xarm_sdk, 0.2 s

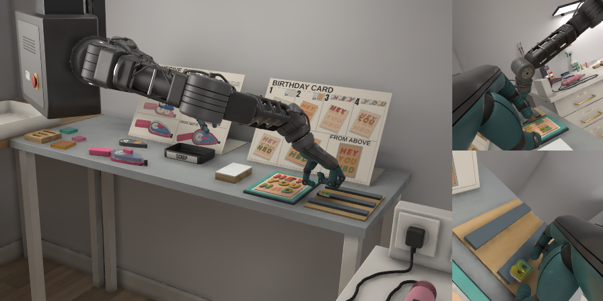R 564 -511 891, 0 1 -100, 68 -73 0, 23, tips 17 20 107, 17 73 108, 6 44 74, -10 40 66. L 411 -147 1002, -9 -67 -74, -25 73 -64, 12, tips 15 -28 125, 15 -66 126, 6 -44 74, -10 -40 66. Base. Camera -424 -1567 1435, 51 81 -30, 85 -53 3
right.set_servo_cartesian([564.3, -511.0, 890.8, -179.8, -0.4, 42.9])
right.set_gripper_position(206)
right.move_thumb(16.8, 20.3, 106.8)
right.move_index(16.6, 73.4, 108.1)
right.move_middle(6.3, 43.6, 73.8)
right.move_ring(-9.8, 40.0, 65.7)
left.set_servo_cartesian([410.6, -146.9, 1002.3, -139.2, -13.5, -172.5])
left.set_gripper_position(106)
left.move_thumb(15.1, -27.8, 124.6)
left.move_index(15.2, -65.9, 125.7)
left.move_middle(6.4, -43.6, 74.5)
left.move_ring(-10.1, -39.9, 66.3)
base.move(0.0, 0.0, 0.0)

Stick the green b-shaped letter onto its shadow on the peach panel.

right.set_servo_cartesian([570.6, -515.2, 883.8, -179.8, -0.4, 43.0])
right.set_gripper_position(205)
right.move_thumb(17.0, 20.2, 106.7)
right.move_index(16.8, 72.7, 108.0)
right.move_middle(6.3, 43.6, 73.9)
right.move_ring(-9.8, 40.2, 65.1)
left.set_servo_cartesian([410.6, -147.0, 1002.5, -139.2, -13.5, -172.5])
left.set_gripper_position(102)
left.move_thumb(15.2, -27.8, 124.6)
left.move_index(15.0, -65.9, 125.7)
left.move_middle(6.3, -43.6, 74.7)
left.move_ring(-10.1, -39.9, 66.6)
